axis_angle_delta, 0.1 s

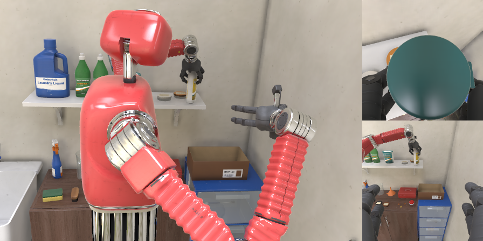R 394 -57 618, 0 98 -20, 100 1 4, 126, tips 18 -74 147, 18 74 147, -18 74 147, -18 -74 147. L 327 722 533, 19 56 -81, 95 -32 1, 35, tips 19 27 146, 18 -24 146, -18 -26 146, -18 28 146. Camera 17 -980 933, 15 93 -34, 99 -13 6

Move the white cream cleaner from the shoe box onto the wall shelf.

right position: 0.0 0.0 0.0
left position: 0.1 -0.1 0.3; rotation: -0.46 0.83 -0.31 0.2; gripper: 2.1; thumb: 0.0 -2.0 -0.7; index: 0.0 3.4 -1.5; middle: 0.0 3.4 -1.5; ring: 0.0 -3.6 -1.6
